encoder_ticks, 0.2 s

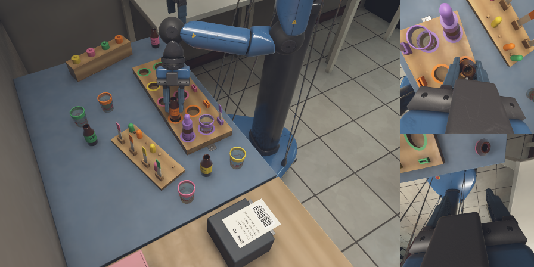R joints -11 -26 138 0 -112 2, 262 -181 144, 0 0 -100, 16 -99 0, 75. L joints -22 -9 108 -29 -98 87, 394 203 75, 17 45 -88, 93 -36 0, 31. Torso joints 801. Base. Camera 555 880 792, -22 -60 -77, -94 34 0
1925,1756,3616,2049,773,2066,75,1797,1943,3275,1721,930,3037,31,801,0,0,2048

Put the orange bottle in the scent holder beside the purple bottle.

1926,1756,3615,2049,773,2065,75,1797,1944,3263,1722,940,3042,25,801,0,0,2048
